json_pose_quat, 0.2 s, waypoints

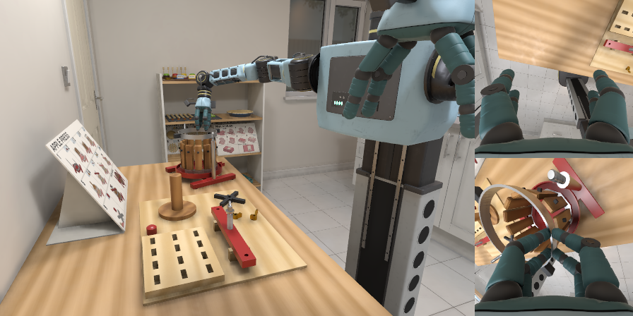R 223 -699 974, 23 30 -93, -58 -73 -38, 0, tips 18 -9 130, 19 3 129, -19 3 130, -19 -9 131. L 409 290 1167, 0 0 -100, 0 -100 0, 112, tips 19 66 131, 19 -66 131, -19 -66 131, -19 66 131. Base. Camera 744 470 1212, -49 -82 -28, -86 51 0
{"right": {"position": [0.223, -0.699, 0.974], "rotation": [0.181, -0.927, 0.323, -0.062], "gripper": 0.000, "thumb": [0.018, -0.009, 0.130], "index": [0.019, 0.003, 0.129], "middle": [-0.019, 0.003, 0.130], "ring": [-0.019, -0.009, 0.131]}, "left": {"position": [0.409, 0.290, 1.167], "rotation": [0.001, -1.000, 0.000, 0.001], "gripper": 0.112, "thumb": [0.019, 0.066, 0.131], "index": [0.019, -0.066, 0.131], "middle": [-0.019, -0.066, 0.131], "ring": [-0.019, 0.066, 0.131]}, "base": [0.000, 0.000, 0.000]}

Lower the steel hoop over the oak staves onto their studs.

{"right": {"position": [0.221, -0.698, 0.960], "rotation": [0.180, -0.926, 0.326, -0.063], "thumb": [0.018, 0.016, 0.114], "index": [0.018, -0.028, 0.106], "middle": [-0.019, -0.032, 0.102], "ring": [-0.020, 0.031, 0.095]}, "left": {"position": [0.409, 0.291, 1.167], "rotation": [0.000, -1.000, 0.000, 0.000]}, "base": [0.001, 0.000, 0.000]}
